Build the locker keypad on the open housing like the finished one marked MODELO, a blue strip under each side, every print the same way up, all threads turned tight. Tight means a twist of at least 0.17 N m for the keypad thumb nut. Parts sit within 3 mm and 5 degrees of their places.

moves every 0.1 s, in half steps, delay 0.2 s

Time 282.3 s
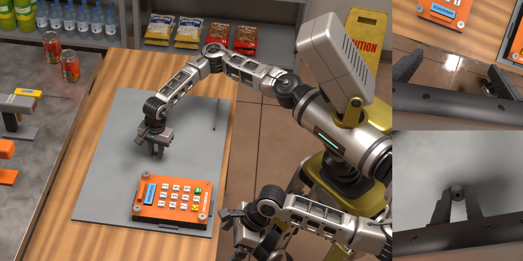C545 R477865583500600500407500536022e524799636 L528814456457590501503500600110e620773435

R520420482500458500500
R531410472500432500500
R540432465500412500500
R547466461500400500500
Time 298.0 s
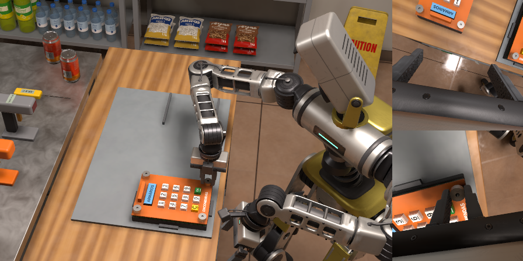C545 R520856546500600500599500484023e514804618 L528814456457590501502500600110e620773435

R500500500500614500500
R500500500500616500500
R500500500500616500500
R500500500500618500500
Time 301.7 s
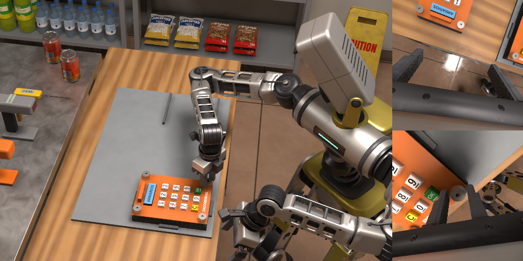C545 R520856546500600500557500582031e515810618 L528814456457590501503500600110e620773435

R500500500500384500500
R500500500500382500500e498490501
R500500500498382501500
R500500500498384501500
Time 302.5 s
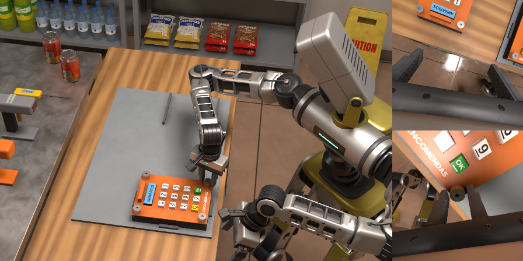C545 R520856546500600500407500538031e515808618 L528814456457590501503500600110e620773435

R500500500500384500500
R500500500500384500500e498490501
R500500500500382500500
R500500500500382500500
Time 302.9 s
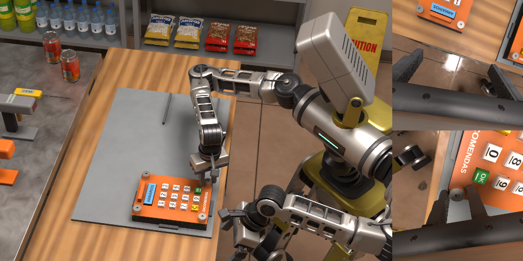C545 R520856546500600500412500452031e514807618 L528814456457590501503500600110e620773435

R500500500500384500500
R500500500500384500500
R500500500500384500500
R500500500500382500500
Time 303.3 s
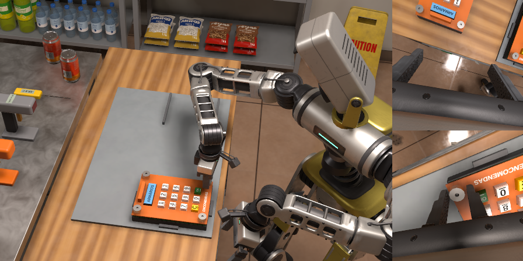C545 R520856546500600500483500402031e514806618 L528814456457590501503500600110e620773435

R500500500500382500500
R500500500500384500500
R500500500500386500500e498490501
R500500500500396500500
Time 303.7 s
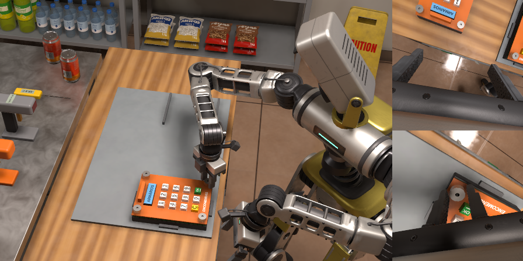C545 R520856546500600500566500425031e514806618 L528814456457590501503500600110e620773435

R500500500500416500487
R500500500500460500500
R500500500500510500500
R500500500500560500500
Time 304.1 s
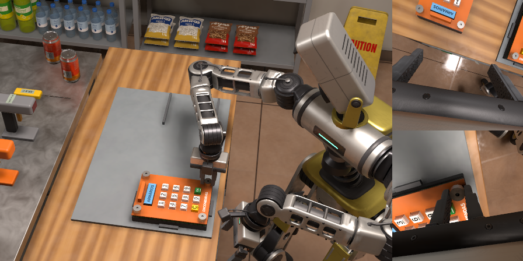C545 R520856546500600500599500484023e514804618 L528814456457590501503500600110e620773435

R500500500500598500494
R500500500500614500500
R500500500500616500500
R500500500500618500500
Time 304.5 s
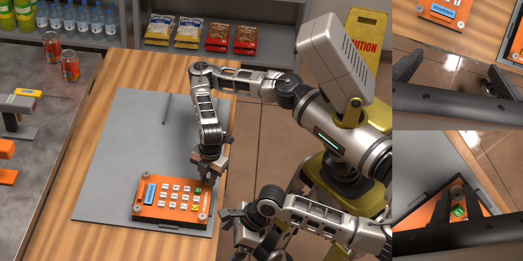C545 R520856546500600500578500437023e514805618 L528814456457590501503500600110e620773435

R500500500499618498500
R500500500499616498500e501498502
R502500499500616500500
R502500499500618500500
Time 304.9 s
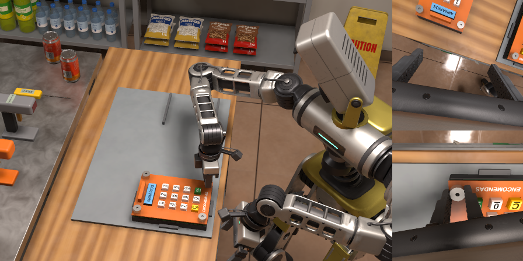C545 R520856546500600500499500400023e514806618 L528814456457590501503500600110e620773435

R502500499500618500500
R501500498500616500500
R499500498500616500500
R499500498500616500500
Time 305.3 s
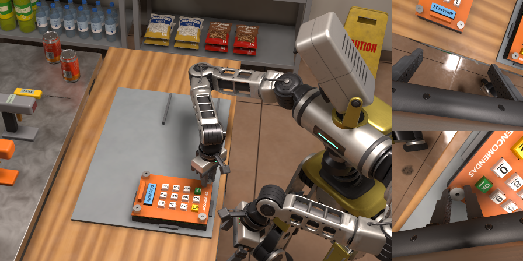C545 R520856546500600500422500438023e514807618 L528814456457590501503500600110e620773435

R499500498500618500500e499498498
R499500498498618501500
R499500498498616501500
R499500498500616500500
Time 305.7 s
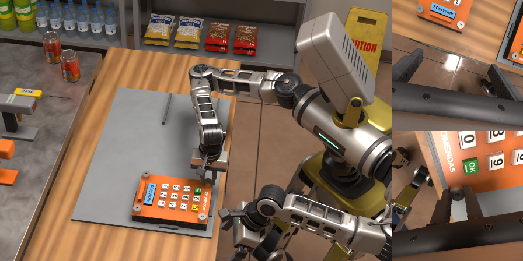C545 R520856546500600500402500522023e514807618 L528814456457590501503500600110e620773435

R499500498500618500500
R498500499500618500500
R498500499500616500500
R498500499500616500500
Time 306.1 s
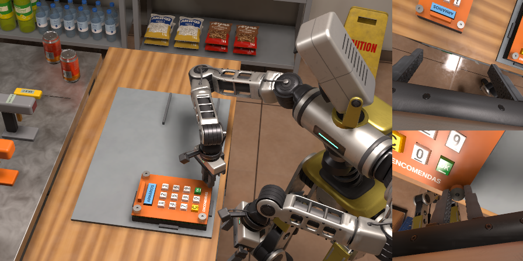C545 R521856546500600500456500590023e515808618 L528814456457590501503500600110e620773435

R498500499500618500500e499498498
R498500499501618502500
R498500501501614502500
R498500501500604500500
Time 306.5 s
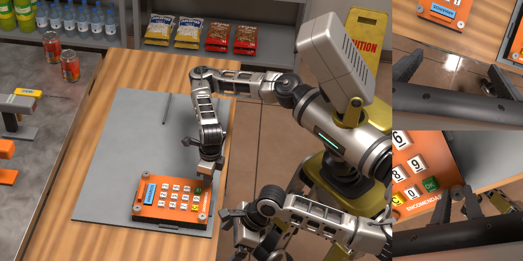C545 R521856546500600500542500591023e515809618 L528814456457590501503500600110e620773435

R498500501500586500500
R498500501500550500500
hold
hold
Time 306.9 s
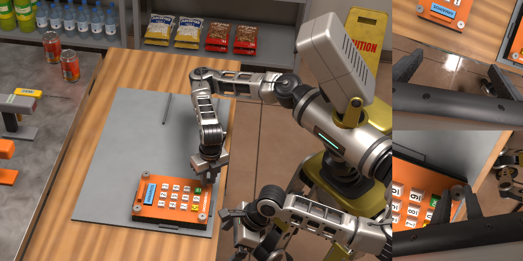C545 R520856546500600500591500542023e515810617 L528814456457590501503500600110e620773435

hold
R498500501500490500510
R498500501500474500508
R498500501500438500500
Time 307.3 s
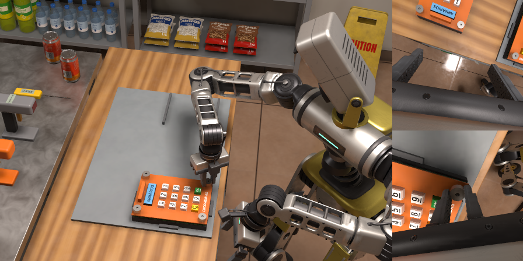C545 R520856546500600500592500540023e515810617 L528814456457590501503500600110e620773435

R500500500500402500500
R502500499500388500500
R502500499500386500500
R500500500500386500500e498488499
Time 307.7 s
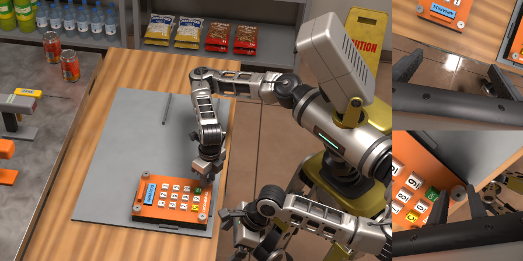C545 R520856546500600500557500582031e515810618 L528814456457590501503500600110e620773435

R500500500500386500500
R501500502500386500500
R501500502500384500500
R500500500500384500500
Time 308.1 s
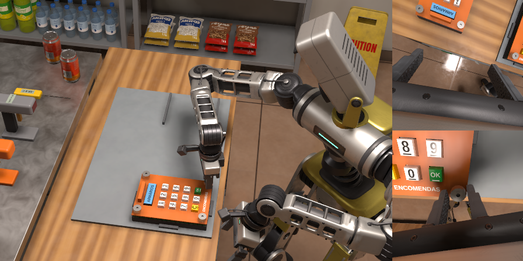C545 R520856546500600500474500597031e515808617 L528814456457590501503500600110e620773435

R500500500500386500500
R500500500500386500500
R500500500498386501500
R500500500498386501500
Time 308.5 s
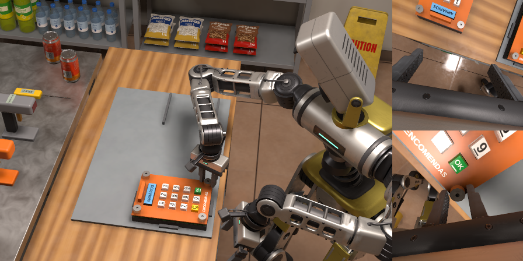C545 R520856546500600500409500542031e515808618 L528814456457590501503500600110e620773435

R500500500500386500500
R499500498500386500500e498490499
R499500498500386500500
R501500502500386500500
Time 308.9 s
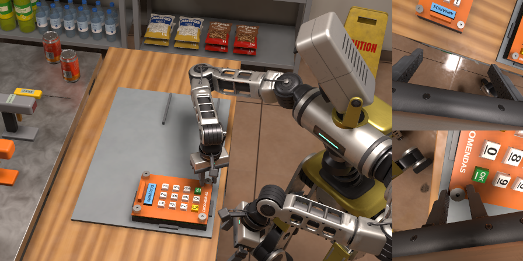C545 R520856546500600500410500457031e515807618 L528814456457590501503500600110e620773435

R501500502500386500500
R500500500500398500500
R500500500500418500482
R500500500500462500500
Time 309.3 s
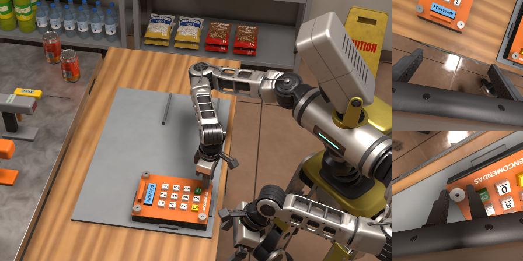C545 R520856546500600500473500404031e514806618 L528814456457590501503500600110e620773435

R500500500500508500500
R500500500500558500500
R500500500500596500500
R500500500500610500500
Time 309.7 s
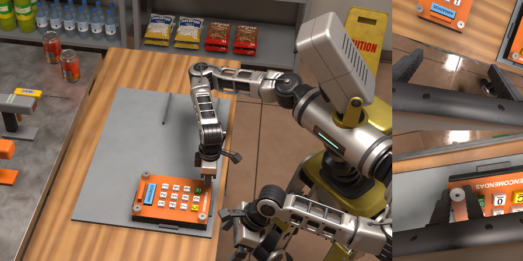C545 R520856546500600500488500401024e514806618 L528814456457590501503500600110e620773435

R500500500500612500500e499498498
R500500500500612500500
R500500500500612500500
R499500498500614500500
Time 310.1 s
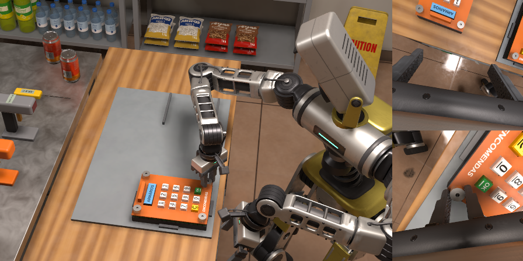C545 R520856546500600500419500441024e514806618 L528814456457590501503500600110e620773435

R499500498500614500500
R499500498500612500500
R499500498500612500500
R499500498500614500500e499498502
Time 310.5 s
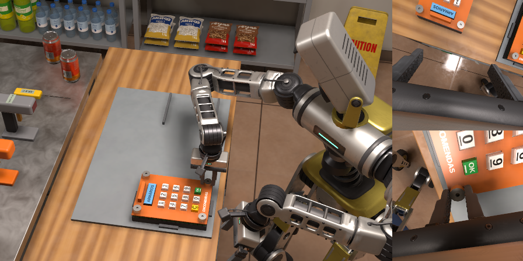C545 R520856546500600500403500523024e515808618 L528814456457590501503500600110e620773435

R499500498500614500500
R499500498500612500500
R499500498500612500500
R499500498500614500500
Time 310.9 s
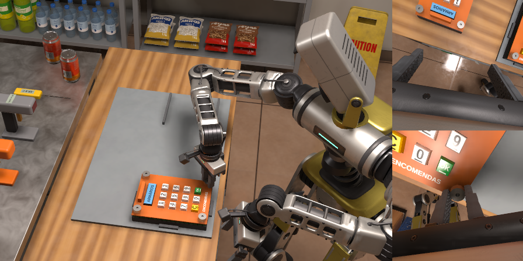C545 R520856546500600500455500589024e515808617 L528814456457590501503500600110e620773435

R500500500500612500500
R500500500500600500500
R500500500500582500500
R499500498500548500500
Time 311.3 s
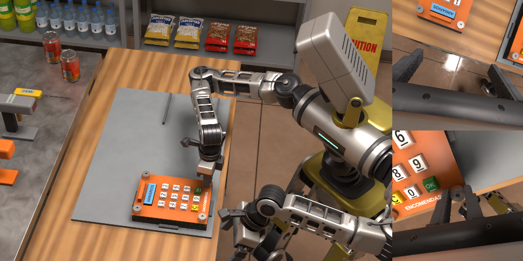C545 R520856546500600500536500593023e515809618 L528814456457590501503500600110e620773435

hold
hold
R499500498500502500510
R500500500500502500508
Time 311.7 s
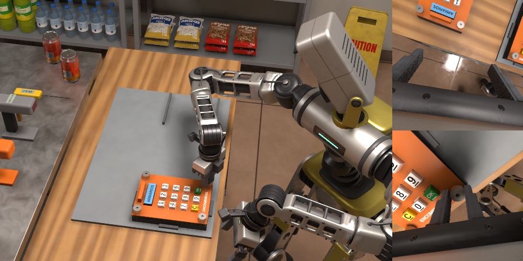C545 R520856546500600500561500579023e515810617 L528814456457590501503500600110e620773435

hold
R500500500
R500496500
R500474500
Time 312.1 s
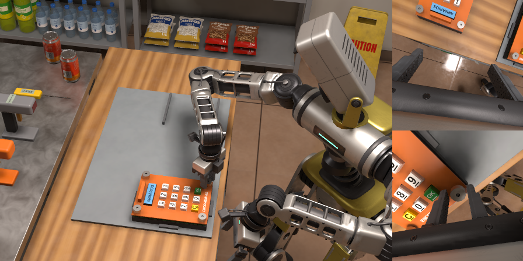C545 R520856546500600500562500579031e515810617 L528814456457590501503500600110e620773435

R494446500
R468416503
R438394508500500500540e490452495
R403384512500500500540e488448489
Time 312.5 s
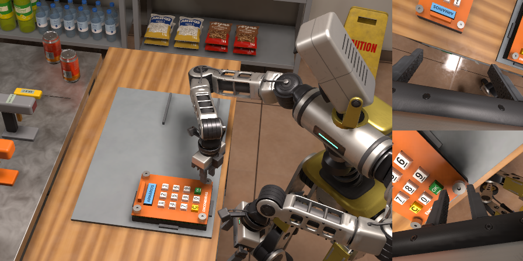C545 R519848546500600500562500579031e514808617 L528814456457590501503500600110e620773435

R377384514500500500540e487452477
R370394513500500500538e486440473
R377408514e490422474 Le501500502
R408440513e496438480
